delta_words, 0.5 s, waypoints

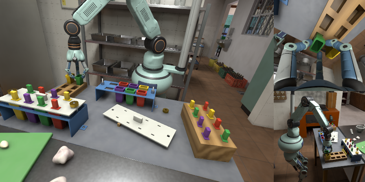R -320 296 732, -1 100 0, -99 -1 17, 40, tips 0 -30 147, 23 14 147, -23 14 147. Base. Camera 383, 4 45 89, 100 -8 0

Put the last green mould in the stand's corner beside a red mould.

R up 13 close 25t500517494i487488494m513489493 B500500500
